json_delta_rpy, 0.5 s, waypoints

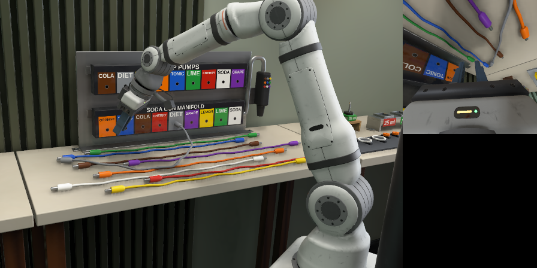R 674 26 93, 47 14 -87, -36 93 -5, 24. Base. Camera -145 845 421, 53 -80 -28, -82 -57 5

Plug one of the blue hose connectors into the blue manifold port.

{"arm": {"position": {"x": 93.6, "y": 97.9, "z": -40.6}, "rotation": {"roll": -0.1, "pitch": -0.3, "yaw": 31.3}}}
